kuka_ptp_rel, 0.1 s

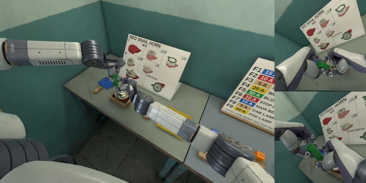R joints 52 -6 -83 72 -8 -25 141, 521 334 164, -5 95 -31, 100 5 0, 22, tips 15 21 124, 15 73 126, 7 43 74, -10 40 66, -22 40 59. L joints 113 72 -122 120 56 -58 65, 522 336 206, 0 1 -100, -99 -12 0, 12, tips 15 -27 124, 16 -63 125, 7 -45 62, -10 -42 56, -22 -42 51. Torso joints 775. Base. Head 24 48. Camera 121 33 645, 61 27 -74, 41 -91 0

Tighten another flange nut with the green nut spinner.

R: PTP_REL {A1 -0.01, A2 -0.05, A3 -0.01, A4 -0.01, A5 -0.01, A6 -0.05, A7 -0.03}
R: GRIP(22.2)
L: PTP_REL {A1 -0.08, A2 1.35, A3 0.19, A4 -1.85, A5 7.06, A6 4.35, A7 -13.57}
L: GRIP(0.0)
